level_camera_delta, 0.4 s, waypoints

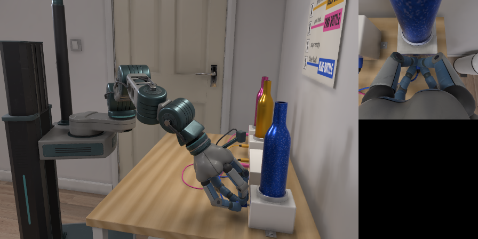R 157 362 636, 61 78 -15, -70 45 -56, 9, tips 0 -10 153, 7 0 151, 0 17 156, -18 0 156. Base. Camera 409, 0 24 97, 100 -2 0

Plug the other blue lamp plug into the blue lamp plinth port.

R509499499498499495491t500509494i486500490m500474483r527500483 B500500500
